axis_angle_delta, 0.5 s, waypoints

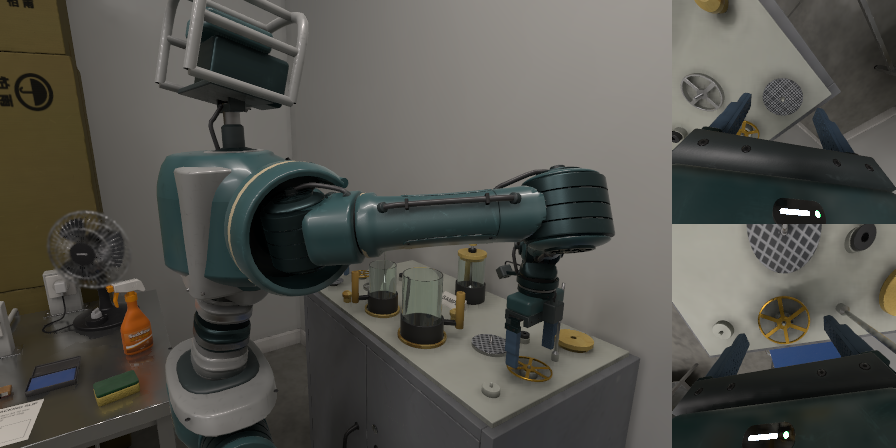R 498 -269 65, 0 -1 -100, 100 6 0, 105. L 392 342 64, 0 0 -100, -55 84 0, 87. Base. Camera -146 -695 487, 46 86 -23, 88 -48 -2

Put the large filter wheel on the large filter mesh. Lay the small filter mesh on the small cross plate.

right position: 0.0 0.0 -2.9; rotation: 0.99 0.13 0.04 0.5; gripper: 9.3
left position: 0.1 -0.2 -2.9; rotation: 0.13 -0.73 -0.68 0.1; gripper: 7.5
base: 0.0 0.0 0.0
